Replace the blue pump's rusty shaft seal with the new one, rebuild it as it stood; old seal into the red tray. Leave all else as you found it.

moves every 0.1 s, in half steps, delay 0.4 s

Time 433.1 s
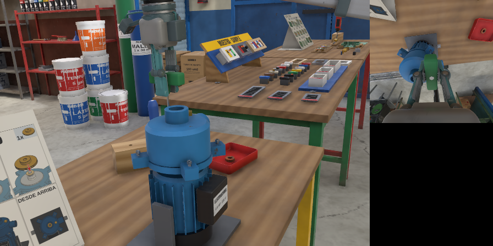C518 R484535422503600502555497583020e506484412

R500506500500534500500
R500508500500572500500
R501510502500610500500
R501510502500632500500
R501510502499644498500
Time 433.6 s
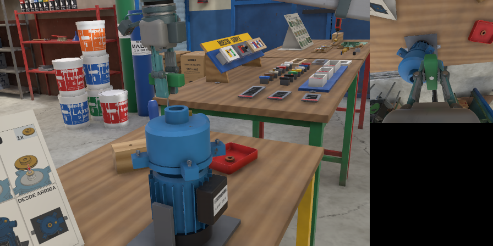C518 R484536422503600502558497581020e506484412

R502510499499650498500
R502510499499652498500
R502510499500652500500
R502510499499652498500
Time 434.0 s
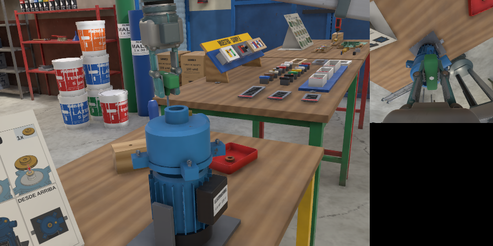C518 R485536422503600500597497526020e505484413

R500510500497652499500
R499510498497654499500
R499510498499654498500
R499510498499652498500
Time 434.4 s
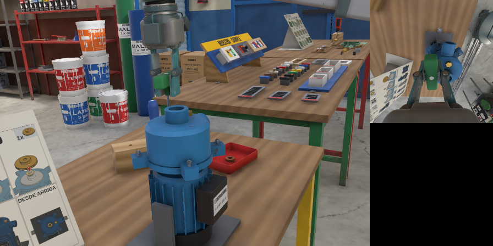C518 R485536422501600498581498442020e507484414

R499510498499652498500
R499510498498652501500
R499510498498654501500
R499510498497654499500
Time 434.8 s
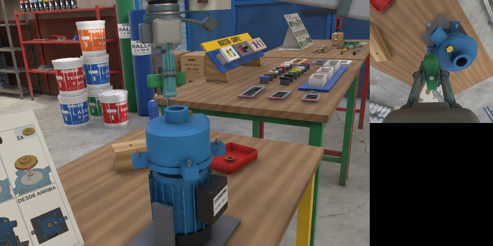C518 R485536422499600497506497400020e508484414

R497510499497652499500
R497510499497652499500
R497510499500652500500
R497510499500654500500
